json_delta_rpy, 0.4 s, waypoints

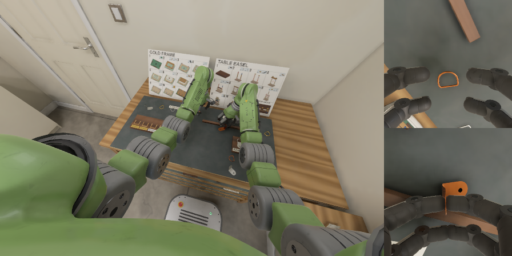R 598 -53 854, -14 26 -96, -46 84 29, 0, tips 18 -9 130, 18 4 130, -18 5 130, -18 -6 130. L 660 102 875, 0 0 -100, -86 51 0, 36, tips 18 26 130, 18 -26 131, -18 -26 130, -18 26 130. Base. Camera 104 18 1502, 54 14 -83, 25 -97 0

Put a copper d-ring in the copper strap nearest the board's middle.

{"right": {"position": {"x": 0.0, "y": -0.1, "z": 0.0}, "thumb": {"thumb_x": 0.0, "thumb_y": 4.6, "thumb_z": -2.6}, "index": {"index_x": 0.0, "index_y": -8.3, "index_z": -5.0}, "middle": {"middle_x": 0.0, "middle_y": -8.8, "middle_z": -5.6}, "ring": {"ring_x": 0.0, "ring_y": 8.2, "ring_z": -4.5}}, "left": {"position": {"x": 2.1, "y": -3.0, "z": -40.0}, "rotation": {"roll": 0.0, "pitch": 0.3, "yaw": 10.1}, "grip": 0.29, "thumb": {"thumb_x": 0.0, "thumb_y": 0.2, "thumb_z": -0.2}, "index": {"index_x": 0.0, "index_y": 0.4, "index_z": 0.5}, "middle": {"middle_x": 0.0, "middle_y": 0.4, "middle_z": 0.3}, "ring": {"ring_x": 0.0, "ring_y": -0.3, "ring_z": 0.4}}, "base": {"forward": 0.2, "left": -0.1, "turn_left": 0.0}}
